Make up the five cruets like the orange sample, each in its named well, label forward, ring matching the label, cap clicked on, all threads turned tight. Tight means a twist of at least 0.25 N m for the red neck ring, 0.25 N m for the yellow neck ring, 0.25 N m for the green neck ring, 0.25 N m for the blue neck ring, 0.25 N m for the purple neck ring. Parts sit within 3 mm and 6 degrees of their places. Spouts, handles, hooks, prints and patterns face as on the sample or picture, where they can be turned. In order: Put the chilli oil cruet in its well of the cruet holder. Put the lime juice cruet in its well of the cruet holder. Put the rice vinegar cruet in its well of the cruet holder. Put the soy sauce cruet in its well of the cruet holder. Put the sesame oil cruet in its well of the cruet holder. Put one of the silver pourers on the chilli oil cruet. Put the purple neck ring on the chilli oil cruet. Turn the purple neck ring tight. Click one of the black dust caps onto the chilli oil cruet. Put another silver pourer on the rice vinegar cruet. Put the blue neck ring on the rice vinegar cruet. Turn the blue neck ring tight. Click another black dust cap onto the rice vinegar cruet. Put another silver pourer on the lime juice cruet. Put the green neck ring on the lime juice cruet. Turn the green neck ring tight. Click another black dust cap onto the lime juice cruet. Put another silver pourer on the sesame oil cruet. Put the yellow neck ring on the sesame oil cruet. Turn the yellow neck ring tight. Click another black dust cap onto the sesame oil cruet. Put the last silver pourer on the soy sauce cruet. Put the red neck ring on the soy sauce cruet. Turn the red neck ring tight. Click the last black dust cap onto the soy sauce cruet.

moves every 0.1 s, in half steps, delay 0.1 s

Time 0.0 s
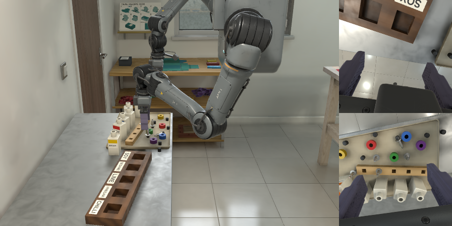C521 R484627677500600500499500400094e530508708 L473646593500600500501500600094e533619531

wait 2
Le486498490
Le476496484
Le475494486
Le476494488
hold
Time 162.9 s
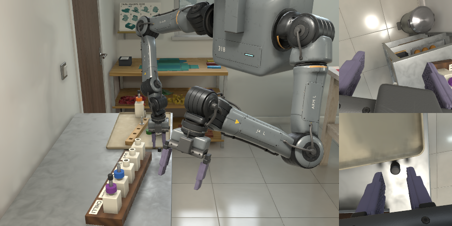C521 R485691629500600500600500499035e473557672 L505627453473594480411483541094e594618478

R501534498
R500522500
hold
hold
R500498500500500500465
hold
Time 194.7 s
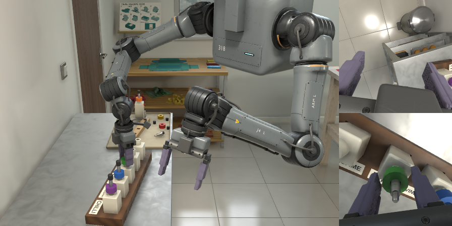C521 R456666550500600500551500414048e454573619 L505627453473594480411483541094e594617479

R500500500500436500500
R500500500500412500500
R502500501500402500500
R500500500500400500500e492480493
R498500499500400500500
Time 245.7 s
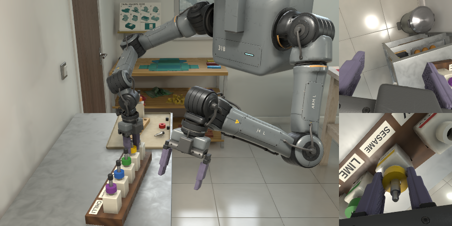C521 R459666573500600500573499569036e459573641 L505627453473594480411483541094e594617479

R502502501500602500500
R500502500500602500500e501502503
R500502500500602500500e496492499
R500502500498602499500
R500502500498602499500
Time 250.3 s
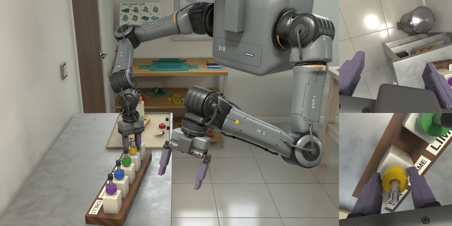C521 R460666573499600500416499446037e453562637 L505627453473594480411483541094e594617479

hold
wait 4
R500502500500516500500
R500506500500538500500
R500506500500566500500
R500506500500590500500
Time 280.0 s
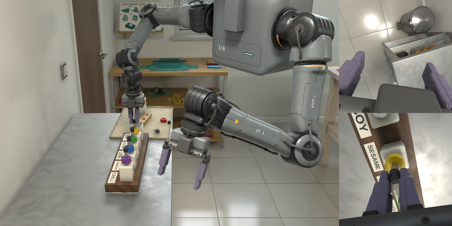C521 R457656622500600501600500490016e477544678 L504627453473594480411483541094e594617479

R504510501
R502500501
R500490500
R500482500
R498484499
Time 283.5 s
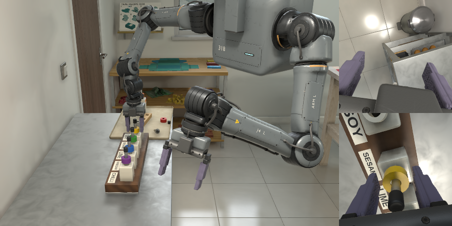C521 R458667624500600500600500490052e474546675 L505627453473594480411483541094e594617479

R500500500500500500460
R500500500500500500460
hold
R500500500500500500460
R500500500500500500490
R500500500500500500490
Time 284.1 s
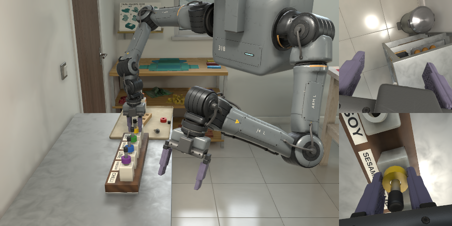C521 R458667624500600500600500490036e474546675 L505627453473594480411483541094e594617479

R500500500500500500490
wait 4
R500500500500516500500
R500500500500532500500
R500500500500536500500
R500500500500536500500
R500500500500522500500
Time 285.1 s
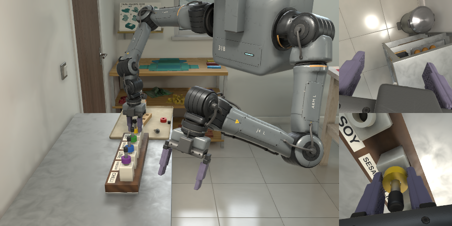C521 R458667624500600500595500470036e474546675 L505627453473594480411483541094e594617479

R500500500500508500500
hold
hold
R500500500500504500516
hold
hold
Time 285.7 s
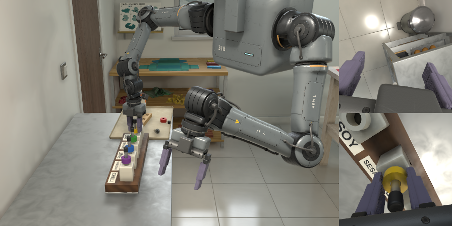C521 R458667624500600500594500465035e474546675 L505627453473594480411483541094e594617479

hold
hold
hold
hold
hold
R500480500500498500500
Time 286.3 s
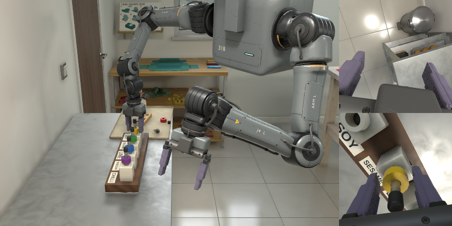C521 R458667624500600500593500463051e474546675 L505627453473594480411483541094e594617479

R500456500500496500500
R499434504497494501500
R498424512497492501500
R498434535500490500500
R495454555498490499529
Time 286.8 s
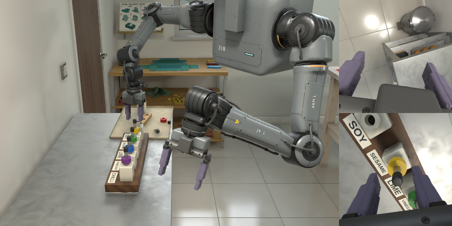C521 R457652626499600499595501468051e482543682 L505627453473594480411483541094e594617479

R496488574498488499500e568492538
R493518584498488499500e558500528
R493538584497488501500
R493550584497486501500
R496562580497486501500
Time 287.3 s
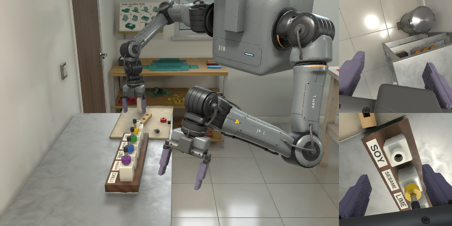C521 R456654647499600496598500479080e498541691 L505627453473594480411483541094e594617479

R495572570497486501500
R495580557497486501500
R496584547497488501500e441508473
R498586533497490501500e426514462
R500586521499490502500e429528457
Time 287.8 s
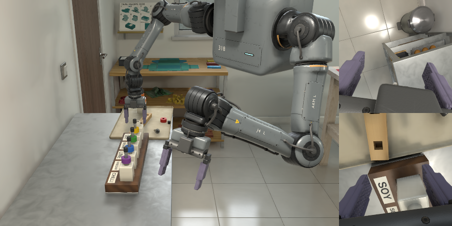C521 R454675664500600494600500492080e492541688 L505627453473594480411483541094e594617479

R500570508500492500500
R501548503500496500500
R500524500
hold
hold
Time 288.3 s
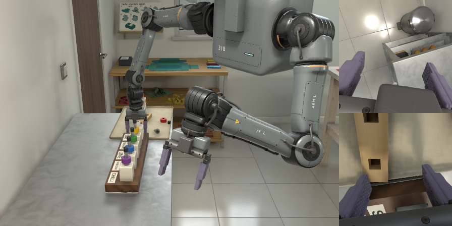C521 R455690666500600493600500497080e479549679 L505627452473594480411483541094e594617479

hold
hold
R498500493
R498500487
R500500485
R502500486
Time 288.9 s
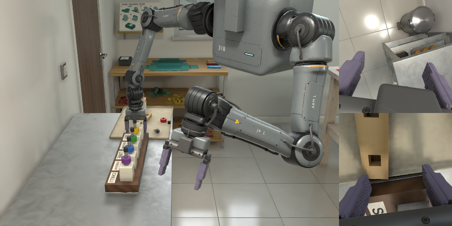C521 R454689664500600493600500497080e479549679 L505627452473594480411483541094e594617479

R503500482
R505500470498502499500
R507502456496504499500
R508504440
R508504427492504500500
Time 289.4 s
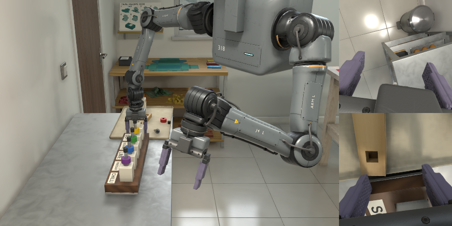C521 R455689662499600496600500496080e478549679 L504627454473594480411483542094e594617479

R504502426492504500500
R502500427494504500500
R500500431494504500500
R503502430
R503500430492504500500
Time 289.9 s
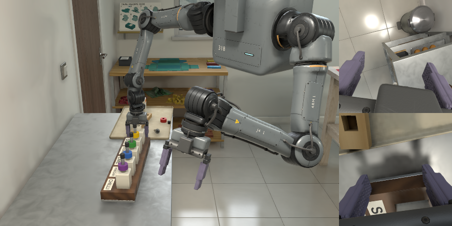C521 R457689649500600496600500493080e476550676 L505627453473594480411483541094e594617479

R504500428492504500500
R501500429493504502500
R501500429493504502500
R501500429
R501500429492504500500
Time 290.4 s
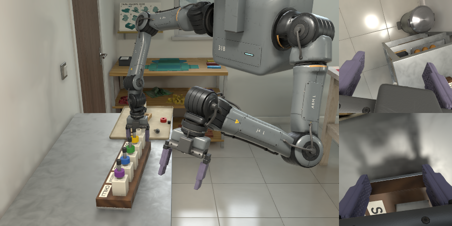C521 R459689638499600497599500490080e473553673 L505627453473594480411483541094e594617479

R504500428
R503500430493504502500
R503500430
R503500430492504500500
R503498430
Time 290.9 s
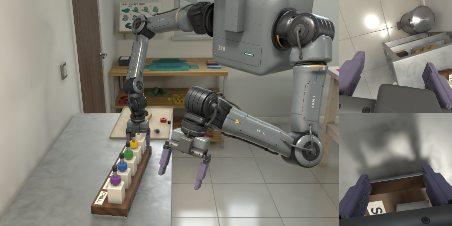C521 R461690626499600497599501487080e469556668 L505627453473594480411483541094e594617479

R502498434
R499498441494502500500
R499498449
R498498458
R501496471
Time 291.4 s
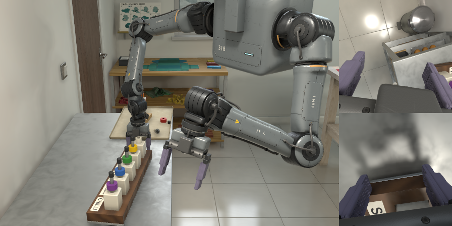C521 R462690617499600497599500485080e466559663 L505627453473594480411483541094e594617479

R499494483
hold
R501498484494500500500
hold
hold
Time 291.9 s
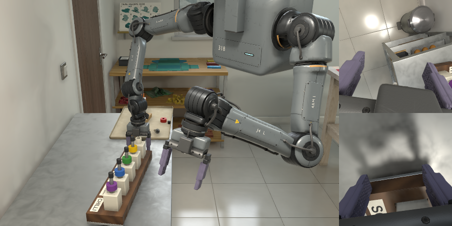C521 R462689617499600495599500485080e466558664 L505627453473594480411483541094e594617479

R501500496
R503500511496500501480
R504500535
R503500557
R504500575500498500500
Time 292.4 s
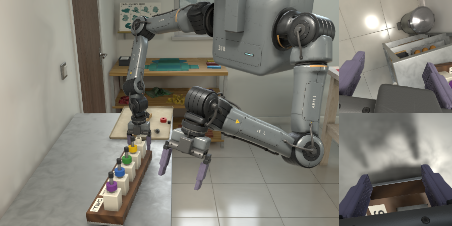C521 R462689621499600493599500485070e468557667 L505627452473594480411483541094e594617479

R507500586503496499500
R508500597504494499500
R507500599504494499500
R507500600504494499500
R506500596504492499500
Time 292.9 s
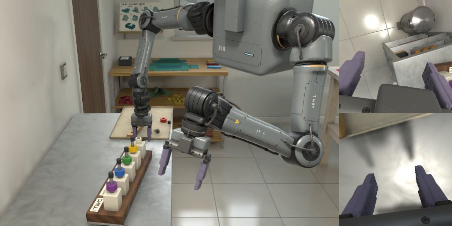C521 R464689647500600496599500489060e477551677 L505627453473594480411483541094e594617479

R506502588504494499500
R507504573504494499500
R503508551
R502514534502498501500
R500520519
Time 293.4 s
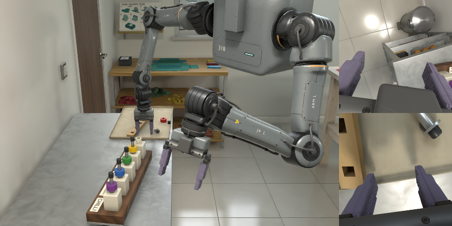C521 R465690667500600500600500494060e481547681 L505627453473594480411483541094e594617479

R502520507
R501518503
R500516500
hold
hold
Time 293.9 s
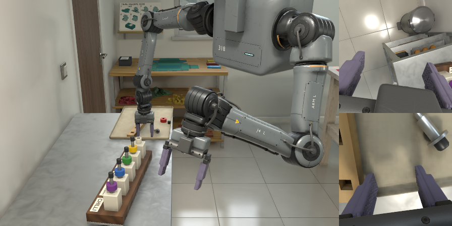C521 R465695668500600500600500495060e479551678 L505627453473594480411483541094e594617479

R499500502
hold
R501500498
R502500494
R500500492
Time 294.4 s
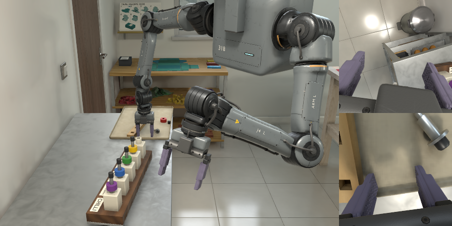C521 R465695668500600500600500495060e478551678 L505627453473594480411483541094e594617479

R499500489
R499500489
R500500487500498500500
R501500484
R501500475
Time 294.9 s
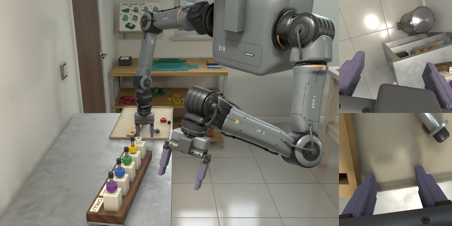C521 R465695665500600500600500495060e478552678 L505627453473594480411483541094e594617479

R499500468
R501500465500498500500
R501500465
R501500465500498500500
R501500463
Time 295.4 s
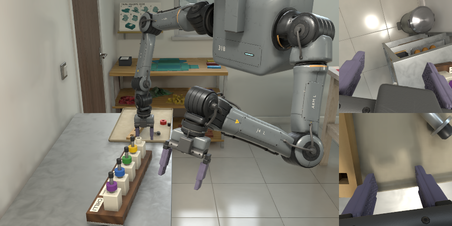C521 R466695657500600500600500496060e477553676 L505627453473594480411483541094e594617479

R501500463498498499500
R503500463
R502500467500498500500
R501500469
R499500475500498500500
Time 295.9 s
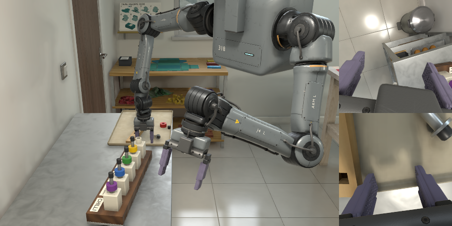C521 R466695647500600500600500498060e475555674 L505627453473594480411483541094e594617479

R502500482
R500500487
R500500494
R499498504
R501496511
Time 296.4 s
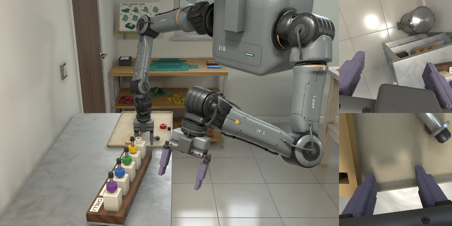C521 R466695644500600500600500498060e474556673 L505627453473594480411483541094e594617479

R501496511
hold
hold
hold
R500482500500498500500
R501464503497494501471
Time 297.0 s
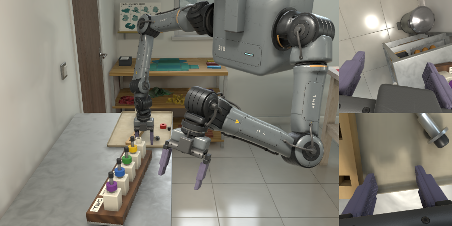C521 R466694645500600500600500499060e474555674 L505627453473594480411483541094e594617479

R509464513494484500500
R518472524490476499500
R523480528486472498500
R524484530486470498500
R524488530486470498500
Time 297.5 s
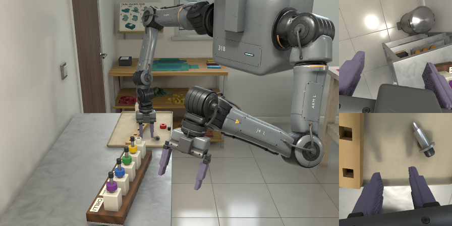C521 R470686649501600493599500516034e481547681 L505627453473594480411483541094e594617479

R524490530487470496500
R526492531487470494500
R524494530489472496500
R524504530490476497500
R520510525493484496500
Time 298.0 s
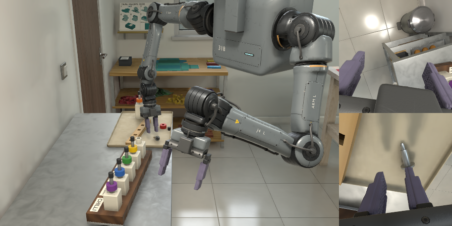C521 R476684658508598482590500543031e486542684 L505627453473594480411483541094e594617479

R510508514497492497500
hold
R500500500
hold
hold
R501508498
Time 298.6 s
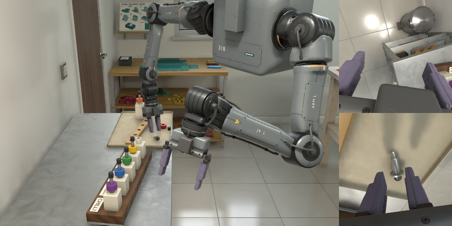C521 R479685662512597480586500550031e485543684 L505627453473594480411483541094e594617479

R503516497
R503522497
R500524500
R500526500
R500526500
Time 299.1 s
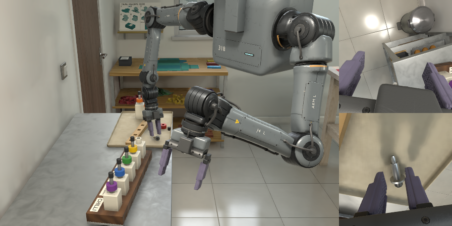C521 R479690661512597480587500550031e483547682 L505627453473594480411483541094e594617479

R500522500
R500518500
R500510500
R500504500
hold
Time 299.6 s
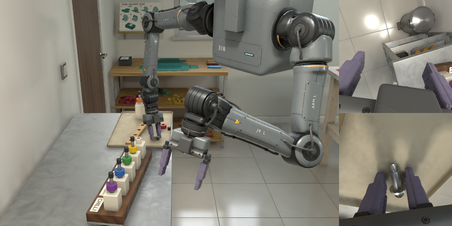C521 R479695661512597480587500550031e480551679 L505627452473594480411483541094e594617479

R500500500500500500469
hold
hold
hold
hold
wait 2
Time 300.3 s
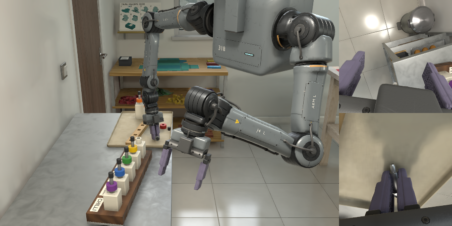C521 R479695661512597480587500550011e480552679 L505627453473594480411483541094e594617479

hold
R499484502503496503500
R497466501509490505500
R497462497514484509500
R497464491519478512500
R494466486521476515500
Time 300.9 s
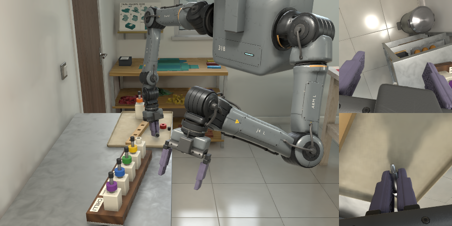C521 R479689661509599487583500556011e483546682 L505627453473594480411483541094e594617479

R491470482520476517500
R489474480519474519500
R491478476517474518500
R491480476517476520500
R491480476517476520500
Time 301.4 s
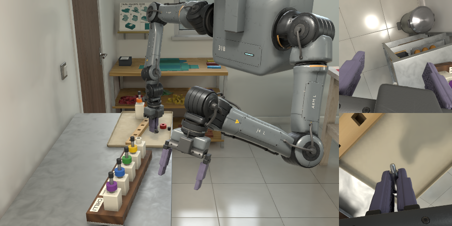C521 R477681656493600506566500575011e485542684 L505627453473594480411483541094e594617479

R489482476514476521500
R487484473514476521500
R489484474514474523500
R487484473511474524500
R487484473509476524500
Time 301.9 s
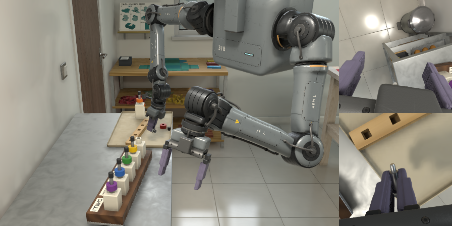C521 R473676648470594516547500588011e483545683 L505627452473594480411483541094e594617479

R488484471509476524500
R490486472507476523500
R489486474507476523500
R487486473507476525500e491574476
R488486471505476525500e499580475
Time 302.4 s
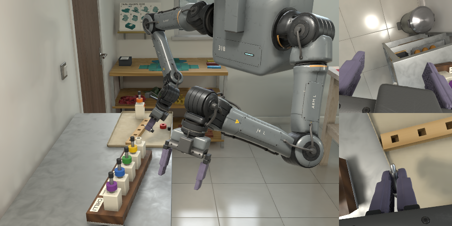C521 R471672641447584514525500597011e480554679 L505627453473594480411483541094e594617479

R490488478504480522500e505570476
R489490482500486519500e509550486
R492492485500488515500e518536497
R494494486500490513500e529528509
R496494486501490511500e540522519
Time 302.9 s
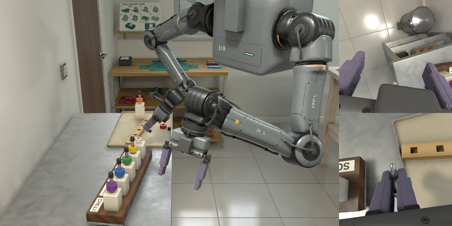C521 R468669635432573505508500600011e482570675 L505627452473594480411483541094e594617479

R495492484500488513500e551518526
R493490481500486515500e555518525
R493488481499484516500e548516519
R493486477498482520500e544518514
R490484472499478525500e541520511
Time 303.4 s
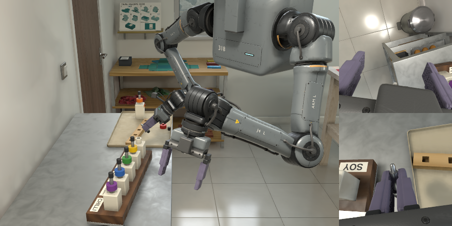C521 R467666630423563497496500600011e495575681 L505627453473594480411483541094e594617479

R491482468498476527500e536518507
R492482464494474525500e532514506
R493482462492474525500e532510506
R495482463492474525500e532510506
R495480463492474525500e530510505
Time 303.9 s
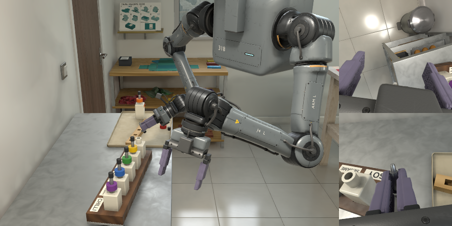C521 R464661621413543476473500596011e505579683 L505627453473594480411483541094e594617479

R495480463490476524500e530510505
R495480461488476524500e527512502
R495480461488474524500e521512498
R496480459487474523500e518514495
R497482457485474521500e519518493
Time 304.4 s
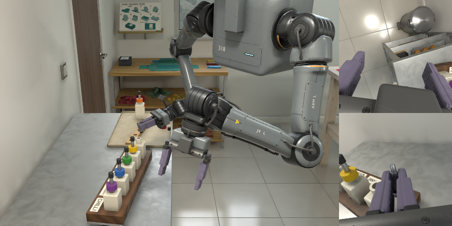C521 R463656610414519452451500587011e513583684 L505627452473594480411483541094e594617479

R495486456486478519500e514522490
R495494461489482515500
R496500472493488510500
hold
hold
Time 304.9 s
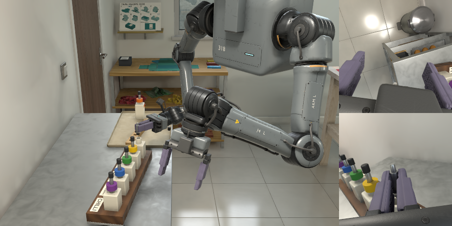C521 R462653600424499435435500576011e516589680 L505627452473594480411483541094e594617479

hold
hold
R501504496
R504508495
R506512495
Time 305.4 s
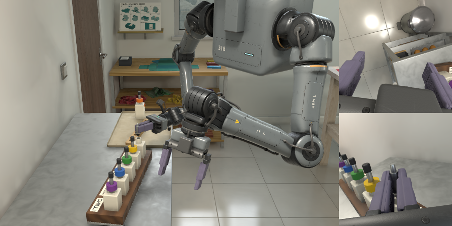C521 R462654599424499435435500576011e516589680 L505627453473594480411483541094e594617479

R503516499
R500518500
R498516499
R500514500
R500512500
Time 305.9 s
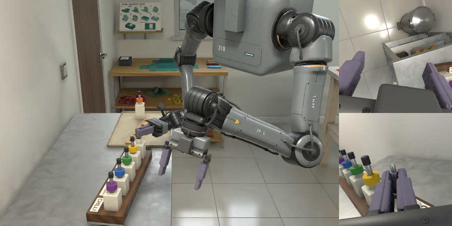C521 R463658599424499435435500576011e518592678 L505627453473594480411483541094e594617479

R499508502
hold
R500500500
hold
R500500500500500500515
hold
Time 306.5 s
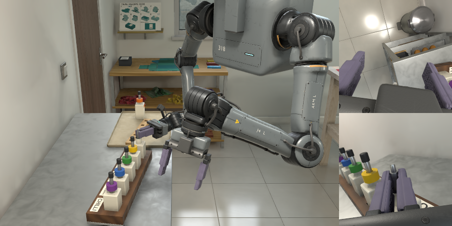C521 R463660599424499435435500576011e518594677 L505627452473594480411483541094e594617479

hold
hold
hold
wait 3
R508494507
R520488517501500498522
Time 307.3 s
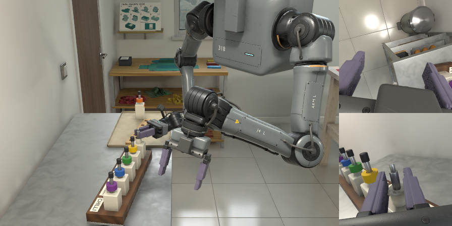C521 R463660599424499435435500576026e518594677 L505627453473594480411483541094e594617479

R532482533506500494500
R538478545513500485500e498434546
R537474564517500478500e482410551
R533474577520500475500
R523478582523500474500
